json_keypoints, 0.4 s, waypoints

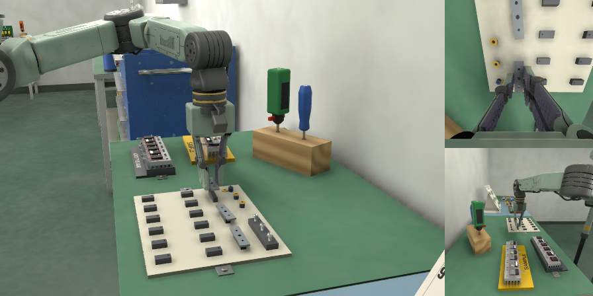R 654 -132 809, 0 0 -100, -100 -3 0, 16. Base. Camera 499 -941 1130, 20 93 -30, 98 -22 -1
{"arm": {"points": [653.5, -131.4, 929.3, 671.9, -131.2, 809.4, 636.3, -132.4, 809.3]}, "base": [0.0, 0.0, 0.000]}

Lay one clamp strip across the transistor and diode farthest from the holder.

{"arm": {"points": [636.1, -60.8, 963.0, 650.8, -60.6, 843.1, 622.2, -61.6, 843.0]}}
